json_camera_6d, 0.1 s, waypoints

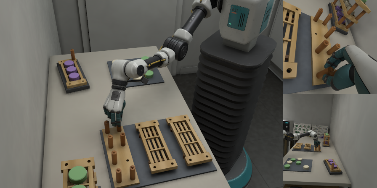R -96 116 1229, -2 82 57, -26 54 -80, 12, tips 16 32 124, 24 60 125, 7 59 126, -10 41 58, -21 40 53. Base. Camera 912, 1 -79 -61
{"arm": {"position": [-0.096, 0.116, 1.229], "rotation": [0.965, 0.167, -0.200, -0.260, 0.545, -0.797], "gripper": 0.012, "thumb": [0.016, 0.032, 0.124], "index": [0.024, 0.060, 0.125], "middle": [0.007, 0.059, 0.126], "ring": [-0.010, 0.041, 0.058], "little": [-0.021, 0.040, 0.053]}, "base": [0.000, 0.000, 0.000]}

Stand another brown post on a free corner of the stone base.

{"arm": {"position": [-0.096, 0.113, 1.226], "rotation": [0.965, 0.170, -0.201, -0.262, 0.541, -0.799], "gripper": 0.000, "thumb": [0.017, 0.047, 0.119], "index": [0.023, 0.053, 0.123], "middle": [0.006, 0.050, 0.122], "ring": [-0.010, 0.041, 0.057], "little": [-0.021, 0.041, 0.051]}, "base": [0.000, 0.000, 0.000]}
